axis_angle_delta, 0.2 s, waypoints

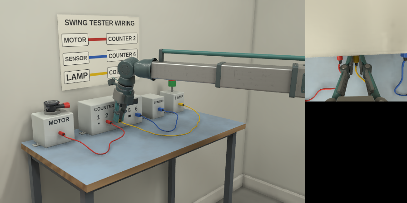R 935 356 59, 33 0 -95, 1 -100 0, 13. Base. Camera -82 1112 426, 71 -66 -23, -68 -73 0

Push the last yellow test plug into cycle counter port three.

position: 1.6 0.0 0.0; rotation: -0.03 -1.00 0.00 1.8; gripper: 0.0
